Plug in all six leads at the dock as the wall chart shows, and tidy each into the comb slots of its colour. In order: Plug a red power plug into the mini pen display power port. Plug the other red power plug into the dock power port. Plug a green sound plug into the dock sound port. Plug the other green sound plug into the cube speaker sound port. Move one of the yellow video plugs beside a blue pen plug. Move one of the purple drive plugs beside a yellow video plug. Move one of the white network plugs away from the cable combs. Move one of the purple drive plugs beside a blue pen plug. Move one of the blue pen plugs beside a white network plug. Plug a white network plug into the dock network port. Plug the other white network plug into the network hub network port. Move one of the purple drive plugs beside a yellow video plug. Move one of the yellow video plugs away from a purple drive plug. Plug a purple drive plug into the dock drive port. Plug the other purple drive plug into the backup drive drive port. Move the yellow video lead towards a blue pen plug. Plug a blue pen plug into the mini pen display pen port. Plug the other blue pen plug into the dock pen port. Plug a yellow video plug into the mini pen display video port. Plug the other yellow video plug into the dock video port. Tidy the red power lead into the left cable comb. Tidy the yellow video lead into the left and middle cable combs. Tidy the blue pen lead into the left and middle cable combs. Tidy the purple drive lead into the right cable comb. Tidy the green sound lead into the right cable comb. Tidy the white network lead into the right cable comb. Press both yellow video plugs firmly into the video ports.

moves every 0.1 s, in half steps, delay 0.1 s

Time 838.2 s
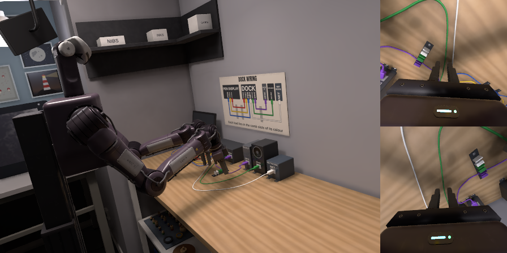C513 R522628532526596509508489599018e446597465 L502630569507599513413500549018e410594559

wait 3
R498498500
hold
hold
R498500500
hold
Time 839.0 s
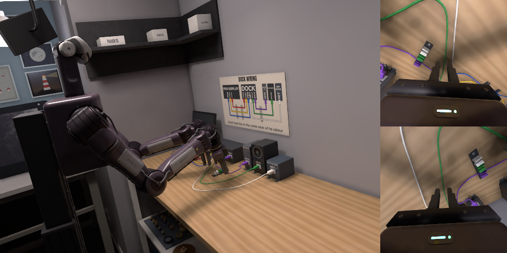C513 R522628533526596509508489599018e446597465 L502630569507599513413500549018e410594559

hold
R496506501 L496504501500502500500
R492514501 L494512501
R490526501 L494522503500502500500
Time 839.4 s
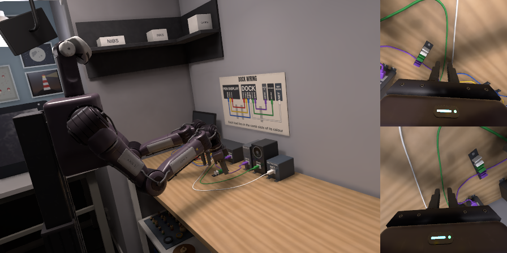C513 R522629533526596509508489599018e446597465 L502630569507599513413500550018e410594559

R492534503502500500500 L494528503500502500500
R494534503 L496530501500502500500
R496530501 L496530501
R498522498 L496522499
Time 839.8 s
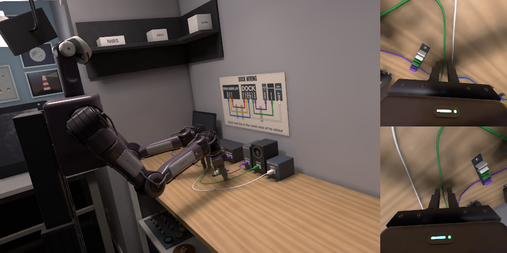C513 R521636534526596510508488599018e445598464 L501636570507599513414500551018e408596558

R498514498 L498514498
hold
hold
R498498498500500500482 L498498498500500500482
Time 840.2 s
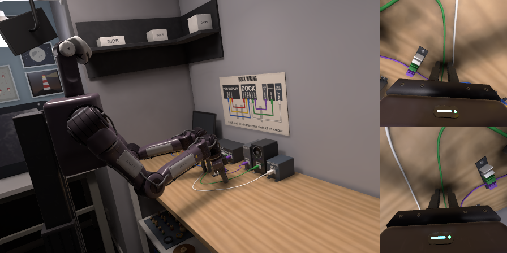C513 R520640534526596510508488599018e445598463 L501640570507599513414500551018e408596557

hold
hold
hold
hold
